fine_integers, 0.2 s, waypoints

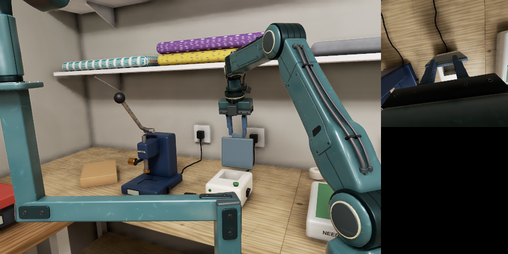R 573 49 1073, 17 -11 -98, -54 -84 0, 40. Camera -358 304 1288, 98 -9 -20, -10 -99 -4
57264,4863,107289,29484,-8570,2997,3972

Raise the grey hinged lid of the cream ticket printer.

57198,4788,107287,29451,-8578,3090,7973
